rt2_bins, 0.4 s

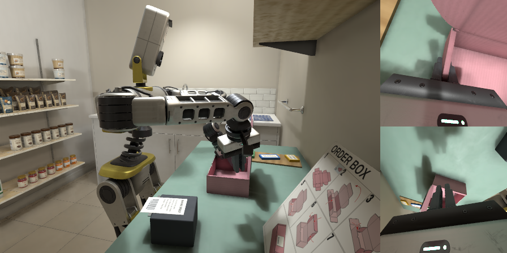R 489 -205 147, 2 38 -93, -82 -52 -23, 8. L 451 106 22, 56 4 -83, 7 -100 0, 9. Base. Camera 539 -848 405, -30 93 -20, 95 31 0

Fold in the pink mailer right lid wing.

0 158 131 132 168 193 66 234 128 129 128 128 128 128 244 128 128 128
